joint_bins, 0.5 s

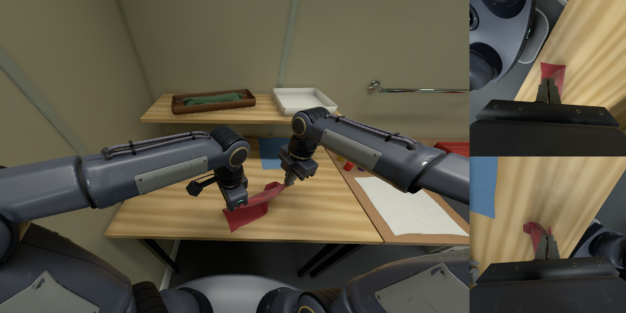R joints -7 8 12 97 -21 82 -91, 393 -185 131, 0 0 -100, -91 -42 -1, 2. L joints -40 14 10 102 -15 80 -10, 302 12 130, 1 -1 -100, 90 43 0, 2. Torso joints 308. Base. Head 0 42. Camera 55 0 549, 74 0 -67, 0 -100 0

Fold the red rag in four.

117 123 136 80 131 184 128 11 117 123 136 78 133 187 133 10 128 128 128 128 128 128
